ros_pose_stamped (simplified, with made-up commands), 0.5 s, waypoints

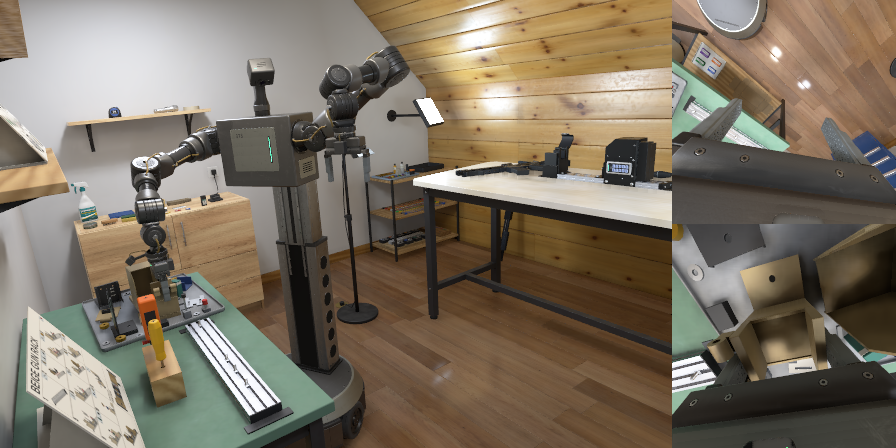R 592 -101 932, 1 0 -100, -55 -84 0, 84. L 353 513 1282, 0 0 -100, 0 100 0, 110. Base. Camera 1580 1149 1527, -84 -47 -27, -47 88 -9
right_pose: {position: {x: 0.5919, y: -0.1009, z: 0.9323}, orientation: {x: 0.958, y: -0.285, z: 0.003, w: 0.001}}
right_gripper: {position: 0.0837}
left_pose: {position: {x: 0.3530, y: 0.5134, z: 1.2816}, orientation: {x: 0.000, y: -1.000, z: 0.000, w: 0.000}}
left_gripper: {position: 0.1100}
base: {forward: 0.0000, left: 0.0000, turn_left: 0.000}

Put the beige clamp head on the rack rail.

right_pose: {position: {x: 0.5918, y: -0.1007, z: 0.9707}, orientation: {x: 0.958, y: -0.285, z: 0.003, w: 0.001}}
right_gripper: {position: 0.0710}
left_pose: {position: {x: 0.3531, y: 0.5133, z: 1.2816}, orientation: {x: 0.000, y: -1.000, z: 0.000, w: 0.000}}
